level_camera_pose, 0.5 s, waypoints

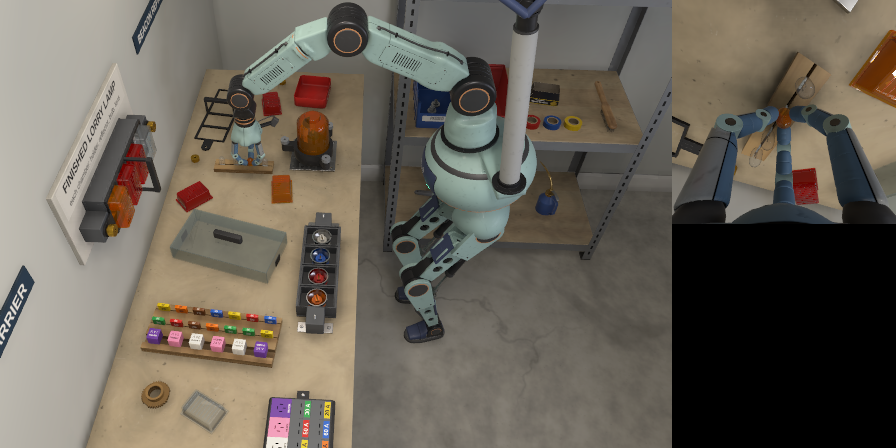R -259 1284 1372, -1 100 1, -5 1 -100, 16, tips 0 -16 147, 14 8 147, -14 8 147. Base. Camera 1323, 0 76 65, 100 0 0
R435821593499600501495501400016t500500500i500500500m500500500 B500500500

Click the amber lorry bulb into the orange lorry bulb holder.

R436817592499600501494501400001t500513494i483490490m517490490
